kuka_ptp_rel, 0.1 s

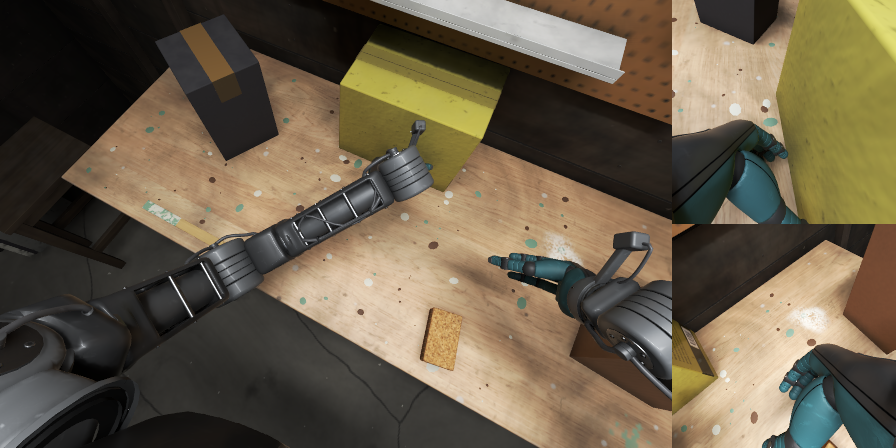R joints 74 70 -83 131 -115 66 -45, 463 -174 183, 12 73 -68, 51 -63 -59, 56, tips 15 12 125, 21 83 126, 4 82 126, -13 83 122. L joints 29 4 -36 89 -6 -95 146, 621 64 71, 61 -40 -68, 4 -85 52, 96, tips 22 11 123, 25 -98 126, 4 -106 125, -13 -107 122. Torso joints 431. Base. Head 28 69. Camera 210 26 689, 32 17 -93, 47 -88 0

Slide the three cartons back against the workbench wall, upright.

R: PTP_REL {A1 -1.08, A2 2.28, A3 -0.64, A4 0.75, A5 -0.33, A6 -0.52, A7 1.45}
R: GRIP(96.0)
R: SET_middle({middle_x 0.0, middle_y 3.0, middle_z 0.2})
R: SET_ring({ring_x 0.0, ring_y 2.8, ring_z -1.7})
L: PTP_REL {A1 -1.60, A2 3.00, A3 0.26, A4 4.00, A5 0.73, A6 -1.37, A7 0.24}
L: SET_thumb({thumb_x -2.0, thumb_y 0.2, thumb_z -0.2})
L: SET_index({index_x -1.4, index_y -5.9, index_z -1.0})
